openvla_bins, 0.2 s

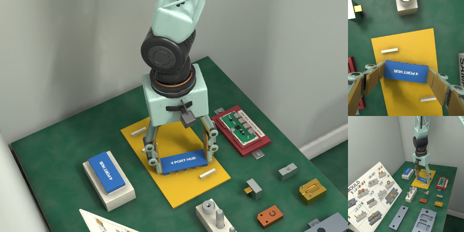R 20 94 1234, 9 68 73, -97 21 -8, 103. Camera 996, -8 -68 -73

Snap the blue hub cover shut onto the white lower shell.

128 128 128 128 128 128 135
